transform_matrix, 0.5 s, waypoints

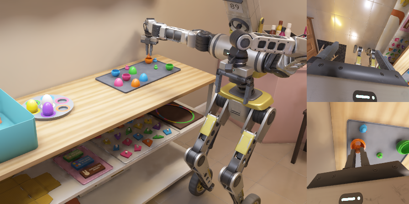R -85 -752 79, 0 0 -100, -38 92 0, 15. L 499 236 328, 0 0 -100, 0 -100 0, 110. Base. Camera 1538 805 882, -65 -60 -46, -69 72 5
right matrix: -0.924 -0.382 0.001 -0.085 -0.382 0.924 0.002 -0.752 -0.002 0.001 -1.000 0.079; gripper: 0.015
left matrix: 1.000 0.001 0.000 0.499 0.001 -1.000 -0.001 0.236 0.000 0.001 -1.000 0.328; gripper: 0.110
base: 0.000 0.000 0.000

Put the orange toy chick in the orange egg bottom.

right matrix: -0.924 -0.381 0.000 -0.085 -0.381 0.924 0.001 -0.751 0.000 0.001 -1.000 0.048; gripper: 0.018
left matrix: 1.000 0.000 0.000 0.499 0.000 -1.000 0.000 0.235 0.000 0.000 -1.000 0.328
